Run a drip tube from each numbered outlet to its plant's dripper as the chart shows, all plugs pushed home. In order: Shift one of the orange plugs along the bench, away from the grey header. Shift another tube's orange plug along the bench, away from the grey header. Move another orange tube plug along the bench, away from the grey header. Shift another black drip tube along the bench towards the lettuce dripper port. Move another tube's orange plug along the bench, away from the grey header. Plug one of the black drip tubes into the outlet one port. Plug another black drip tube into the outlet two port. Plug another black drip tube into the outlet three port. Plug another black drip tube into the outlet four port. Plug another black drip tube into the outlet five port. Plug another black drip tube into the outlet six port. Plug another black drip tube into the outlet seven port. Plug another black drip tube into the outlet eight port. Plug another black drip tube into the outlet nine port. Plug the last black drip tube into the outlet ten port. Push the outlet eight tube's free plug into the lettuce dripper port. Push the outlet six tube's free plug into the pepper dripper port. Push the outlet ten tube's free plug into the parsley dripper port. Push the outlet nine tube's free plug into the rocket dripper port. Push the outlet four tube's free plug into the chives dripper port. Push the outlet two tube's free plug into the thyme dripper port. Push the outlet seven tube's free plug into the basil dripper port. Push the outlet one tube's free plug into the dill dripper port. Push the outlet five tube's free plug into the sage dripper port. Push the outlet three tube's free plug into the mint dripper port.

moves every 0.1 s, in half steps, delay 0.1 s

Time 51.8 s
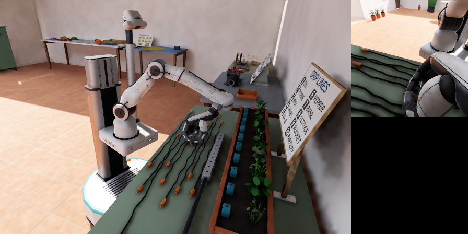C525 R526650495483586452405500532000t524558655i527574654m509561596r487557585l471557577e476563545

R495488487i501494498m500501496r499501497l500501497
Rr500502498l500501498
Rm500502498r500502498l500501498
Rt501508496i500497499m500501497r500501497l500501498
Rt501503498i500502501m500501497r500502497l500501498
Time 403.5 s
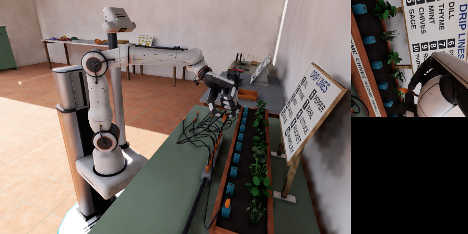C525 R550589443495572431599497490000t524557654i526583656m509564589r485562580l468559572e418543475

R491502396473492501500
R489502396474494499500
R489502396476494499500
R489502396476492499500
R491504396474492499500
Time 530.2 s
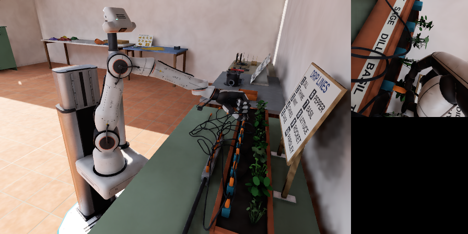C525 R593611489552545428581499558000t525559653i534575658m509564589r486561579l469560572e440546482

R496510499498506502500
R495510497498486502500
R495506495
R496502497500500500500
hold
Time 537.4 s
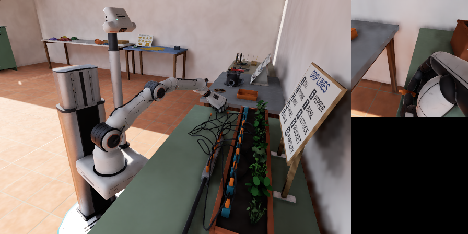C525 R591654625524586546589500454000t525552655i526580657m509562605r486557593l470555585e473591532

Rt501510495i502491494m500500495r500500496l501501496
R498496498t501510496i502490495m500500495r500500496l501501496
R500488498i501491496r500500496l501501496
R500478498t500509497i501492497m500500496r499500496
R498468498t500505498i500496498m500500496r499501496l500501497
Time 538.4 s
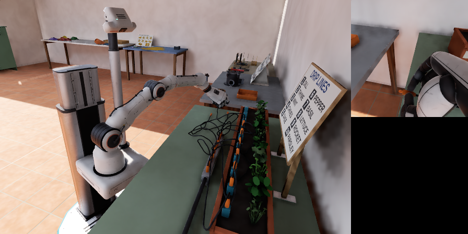C525 R591645625524586546589500454000t524553654i526580656m509562591r486558581l469558574e473590532

R500492500i500496498m500502498r499502499l500501499
R498498498
hold
hold
hold
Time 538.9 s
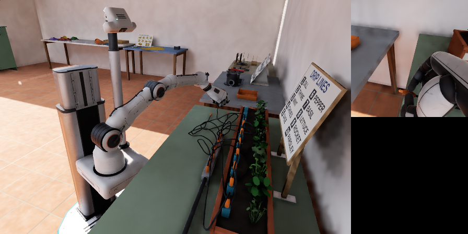C525 R591643625524586546589500454000t524553654i526579656m509564589r485560580l469559572e473590532

R498476498
R499450496
R499428484493496494500t501505498i501495498r500501499
R501426467482492490500i501496499
R502438451473488484500t501506498i501495498
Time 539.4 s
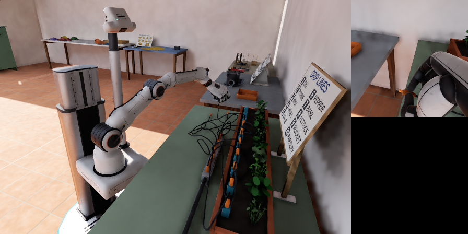C525 R591633623525587543590496456000t525553654i526579656m509564589r486560580l469560572e472588531

R502454439468484479500t501507497i501494497
R502462433464484476500t501508496i501493496
R500460431464486474500t501509496i501491496
R502460431467490471500t502510495i502490495
R502460429468490469500
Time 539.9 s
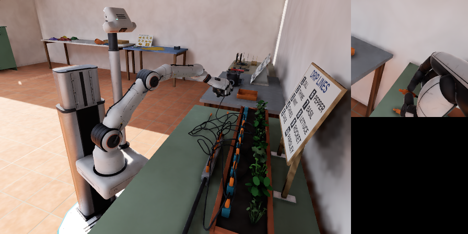C525 R593619603543589517589461476000t525553654i526579657m509564589r486561579l469560572e463570520

R501460425468492469500
R500458420468494469500
R501460416469494471500
R502460411471496474500
R506460403470500479500
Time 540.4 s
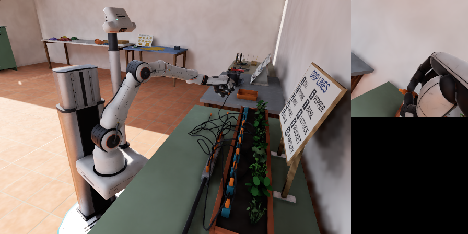C525 R595609582564576498576436496000t525553654i526579657m509564589r486561579l469560572e456560511

R505464405470502488500
R506468401468504497500
R505472405468504506500
R507474406465506513500
R506478413461506519500
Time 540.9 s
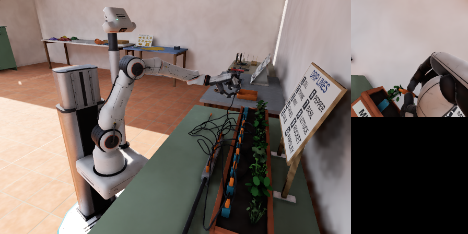C525 R597600555568569476573433515000t525553654i526579657m509564589r486561579l469560572e450552499

R504482421461504522500
R504486429461502522500
R504488431459500522500
R503490437459498520500
R503490437458496518500
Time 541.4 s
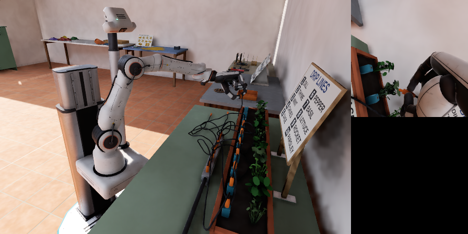C525 R598596533554567448584459535000t525553654i526579657m509564589r486561579l469560572e449551495

R502492439458494516500
R503490437458492514500
R502494439459490512500
R500512449463490511500
R500532459470492508500
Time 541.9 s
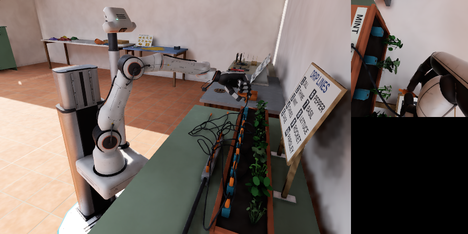C525 R599595515551547428584490553000t525553654i526579657m509564589r486561579l469560572e450550492

R501542478
R498540491496500501500t501507497i501493497
R496524499t501506497i501494497
R498508500t501505498i501496498
Rt501506497i501495497
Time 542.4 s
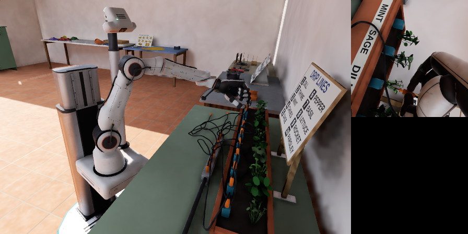C525 R599603512551543426583496555000t525553654i526579657m509564589r486561579l469560572e451551492

Rt500504498i500496498
hold
Ri501496498
hold
R498500500
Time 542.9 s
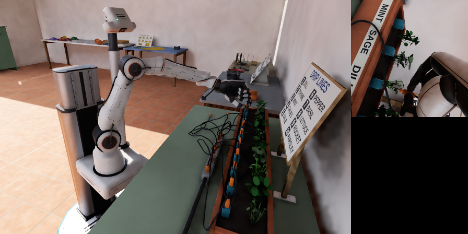C525 R599603512551543426583496555000t525553654i526579657m509564589r486561579l469560572e451551492

R498510500496500499500
R498518500494500499500
R498522502492500498500
R496520501492500498500
R496522501492500498500
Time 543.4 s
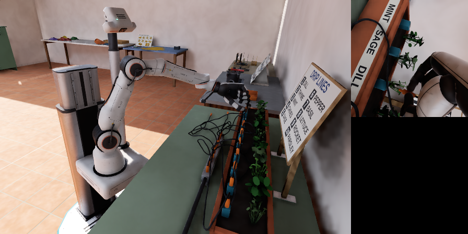C525 R599607512552539424583498555000t525553654i526579657m509564589r486561579l469560572e452551493

R498520500494500499500
R498520500494498501500
R498516500
R498508500498500500500
R498500500
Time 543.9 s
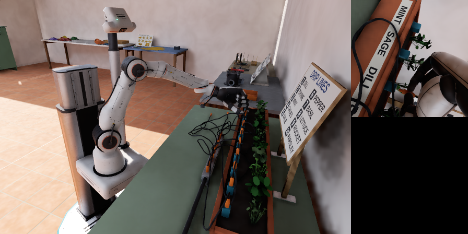C525 R599612512552535422583500556000t525553654i526579657m509564589r486561579l469560572e453552494

hold
hold
R498502498498500498500
R500506498499500496500
R500508498t501505498
R498506498
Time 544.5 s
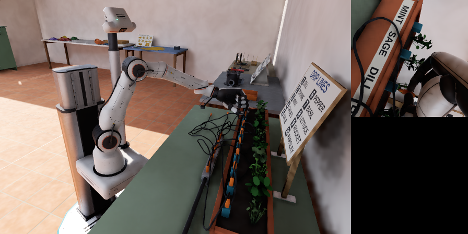C525 R599613512553534422583499556000t525553654i526579657m509564589r486561579l469560572e454553494

R498506498t500504498
R498506498
hold
Rt501505498
Rt501506497i501494497
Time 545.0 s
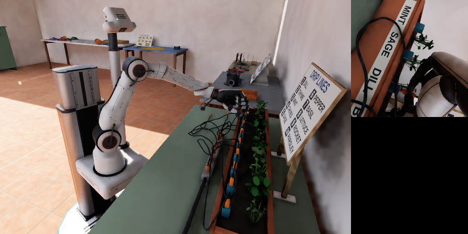C525 R599614512553533422583499556000t525553654i526579657m509564589r486561579l469560572e454553495

Rt501507497i501493497
Rt501508496i501492496
R498500500t502510495i502491495
R498502500500504500500t502513494i502488494
R500506498500510500500t503514493i503487493
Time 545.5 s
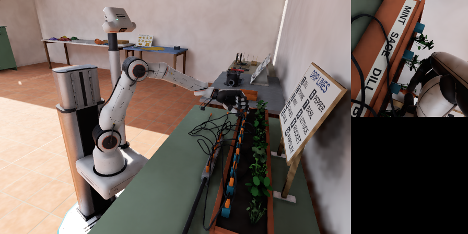C525 R599614512553533422583499556000t525553654i526579657m509564589r486561579l469560572e454553495

R500510498t503515493i503486493
R496512497500492500500t503515493
R493512494500478500500i502486492
R491514494500472500500
R493516494500478502500
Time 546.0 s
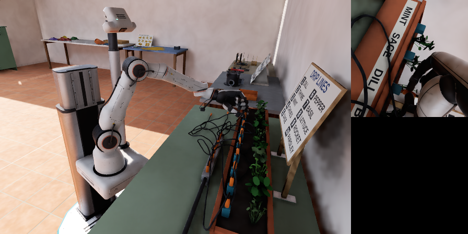C525 R600615512556533424581498558000t524554654i527580657m509564589r486561579l469560572e453552494

R497516495500502502500
R501516496500524502500
R500518498500532502500
R500516498500524502500
R496514497498500502500
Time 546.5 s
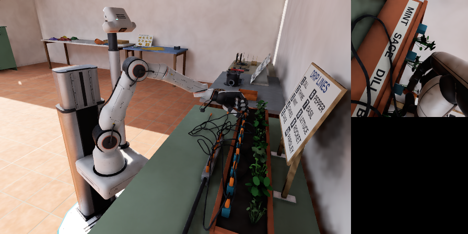C525 R599616512551533421584498554000t523555654i527580657m509564589r486561579l469560572e456554495

R495508497498484500500
R495504497500490500500
R498500500500502502500
hold
hold
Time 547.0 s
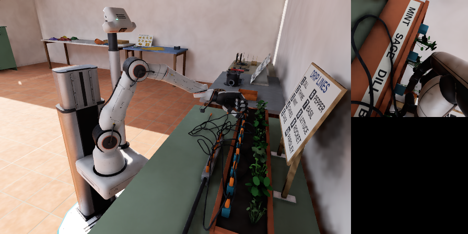C525 R599617512552533421583499555000t523554654i527580657m509564589r486561579l469560572e455554495

Rt505512493i501486492
Rt502506498i500494497
Rt500499500i501500500
Rt500499500i501501500
Rt500498500i501502500
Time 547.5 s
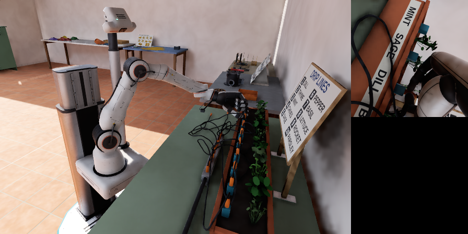C525 R599617512552533421583499555000t523554655i527580657m509564589r486561579l469560572e455554495

Rt500498500i500503500
Rt500496500i500504500
Rt501495500i499505500m500498507r500500504l501498505
Rt501497500i498503500m500497510r500498505l500498504
Rm500498512r500497510l501497508
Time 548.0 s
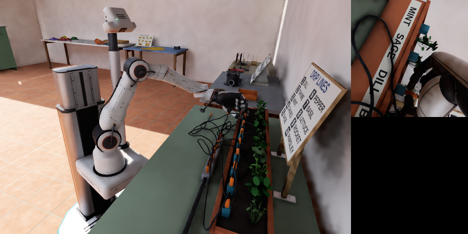C525 R599618512552533421583499555004t524548655i527585657m509563592r486560582l469558575e455554495

Ri499500499m500500509r500499506l500499505
R489494512m500500503r500500505l500501504
R478488528m500500503r500500503l501500502
R475470534m500500503r500500503l501500502
R477452530
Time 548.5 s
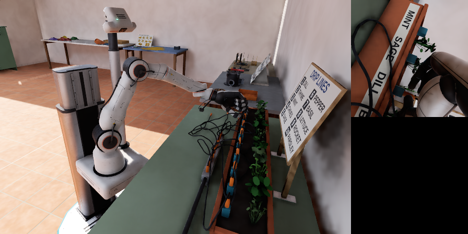C525 R597616516552533421583499555004t524548655i525586656m509561603r486558591l469557582e453553496

R482434529505504503500r500499502l500499502
R481422533511506506500
R480442539520512510500
R481480543529518516500r500500501l501500501
R482510547535522519500
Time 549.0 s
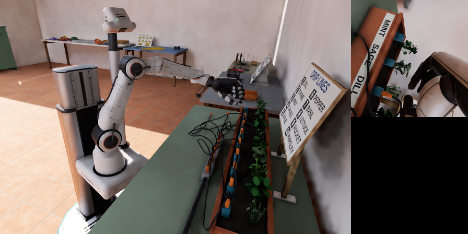C525 R591601525545545423587499550004t524548655i525586656m509561605r486557593l469556584e452553498

R482516545537522518500
R480516547539522516500
R480516547540522514500
R480520545538522512500
R480522545541522510500
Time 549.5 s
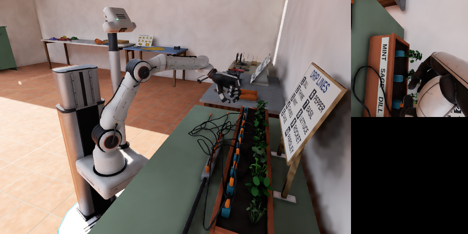C525 R584608540520576438595499530004t524548655i525586656m509562605r486557594l470556585e459558504

R479522543541522510500
R479524543541522509500
R478530545542522507500
R478530545542522505500
R479532543542522503500
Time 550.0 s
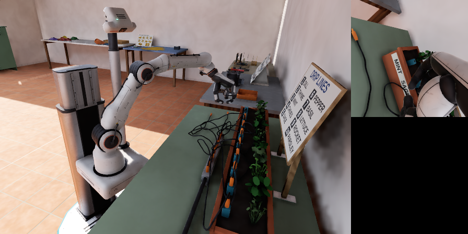C525 R579616553504594465599500512004t524548655i525586656m509562605r486557594l470556585e460559505

R479536543543522501500
R477540544543522499500
R477540544542522496500
R477542544542522494500
R476544546542520492500
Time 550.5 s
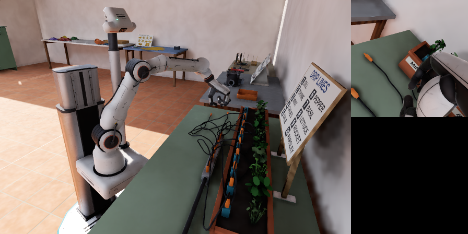C525 R573626567500600503600500490004t524548655i525586656m509562605r486557594l470556585e456556502

R477546544541520490500
R477546544541522490500
R477546540537520489500
R480546537533518490500
R486544530524512493500
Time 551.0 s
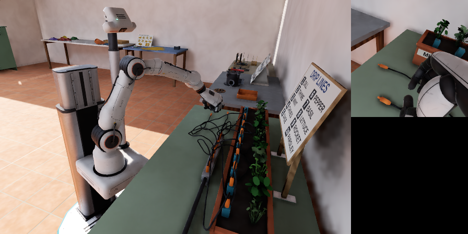C525 R568639582512591539596500471004t524548655i525586656m509562605r486557594l470556585e450553500

R492544521513506497500
R498534510
R500518502
hold
R498498498500500498500
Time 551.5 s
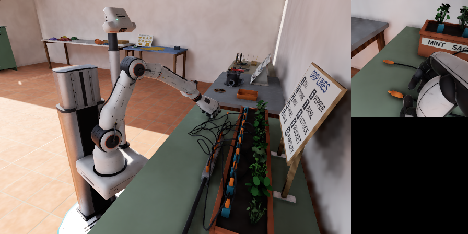C525 R566648588517586548594501465004t524548655i525586656m509562605r486557594l470556585e451554502

hold
hold
hold
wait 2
R500496498
hold
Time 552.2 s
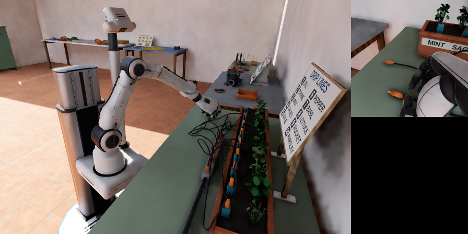C525 R566648587518586548594500465004t524548655i525586656m509562605r486557594l470556585e451554502

hold
hold
R504504511500502500500
R509512524
R512516531500504500500
R510514529
